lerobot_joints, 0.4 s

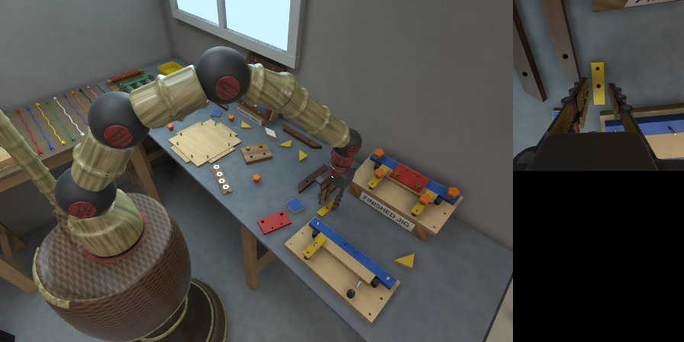R joints 32 38 25 69 0 48 -24, 621 -372 45, 1 0 -100, -15 -99 0, 34. Torso joints 245. Base. Camera 3 -594 820, 51 48 -71, 68 -74 -1
{"j1.pos": 32.3, "j2.pos": 37.8, "j3.pos": 24.7, "j4.pos": 69.1, "j5.pos": 0.3, "j6.pos": 47.9, "j7.pos": -23.7, "grip.pos": 26, "t1.pos": 244.7, "forward.pos": 0.0, "left.pos": 0.0, "turn_left.pos": 0.0}

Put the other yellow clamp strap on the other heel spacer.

{"j1.pos": 32.3, "j2.pos": 39.2, "j3.pos": 25.4, "j4.pos": 68.8, "j5.pos": 0.3, "j6.pos": 45.9, "j7.pos": -23.7, "grip.pos": 26, "t1.pos": 244.7, "forward.pos": 0.1, "left.pos": 0.0, "turn_left.pos": 0.0}
